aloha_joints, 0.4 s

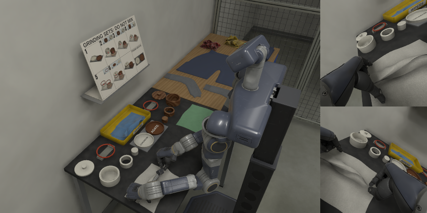R joints -51 27 -26 85 -23 -90 75, 333 201 45, 2 17 -98, 100 1 2, 0, tips 14 29 124, 18 43 123, 6 45 63, -10 43 56, -22 42 51. L joints 32 3 23 104 34 -91 -46, 357 386 12, 1 -17 -98, -100 -1 -1, 70, tips 15 11 122, 15 -104 124, 7 -44 75, -10 -40 66, -21 -40 59. Torso joints 604. Base. Camera -92 982 1170, 38 -68 -63, -87 -49 1
[0.560, 0.060, 0.410, 1.818, 0.596, -1.582, -0.809, 0.73, 0.015, 0.011, 0.122, 0.015, -0.104, 0.124, 0.007, -0.044, 0.075, -0.010, -0.040, 0.066, -0.021, -0.040, 0.059, -0.888, 0.467, -0.447, 1.484, -0.400, -1.568, 1.302, 0.00, 0.014, 0.029, 0.124, 0.018, 0.043, 0.123, 0.006, 0.045, 0.063, -0.010, 0.043, 0.056, -0.022, 0.042, 0.051, 0.604, 0.000, 0.000, 0.000]

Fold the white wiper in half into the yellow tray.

[0.564, 0.042, 0.415, 1.814, 0.614, -1.566, -0.826, 0.55, 0.014, 0.000, 0.125, 0.015, -0.105, 0.124, 0.007, -0.044, 0.074, -0.010, -0.041, 0.066, -0.021, -0.040, 0.059, -0.888, 0.469, -0.446, 1.482, -0.399, -1.568, 1.301, 0.00, 0.019, 0.063, 0.110, 0.023, 0.016, 0.105, 0.006, 0.045, 0.063, -0.011, 0.042, 0.056, -0.022, 0.042, 0.051, 0.603, 0.000, 0.000, 0.000]
